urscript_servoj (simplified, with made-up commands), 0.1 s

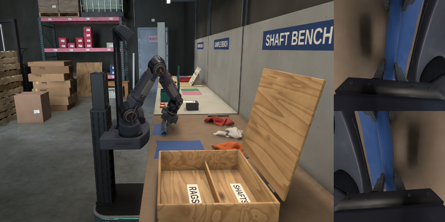R joints -22 36 3 116 -11 56 -53, 290 -64 823, -38 1 -93, 93 0 -38, 26. L joints -21 35 2 118 -11 56 -54, 289 77 824, -37 0 -93, -93 -1 37, 26. Torso joints 435. Base. Camera 295 -1817 1374, 1 97 -23, 100 -1 -1
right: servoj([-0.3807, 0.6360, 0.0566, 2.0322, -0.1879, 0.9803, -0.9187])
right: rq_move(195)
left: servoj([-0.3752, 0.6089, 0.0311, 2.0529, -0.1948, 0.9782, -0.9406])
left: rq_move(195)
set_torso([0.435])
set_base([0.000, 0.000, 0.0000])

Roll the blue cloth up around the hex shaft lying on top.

right: servoj([-0.4183, 0.6026, 0.0452, 2.0778, -0.2180, 0.9240, -0.8749])
right: rq_move(255)
left: servoj([-0.4097, 0.5726, 0.0200, 2.1002, -0.2267, 0.9180, -0.8991])
left: rq_move(254)
set_base([0.000, 0.000, 0.0002])
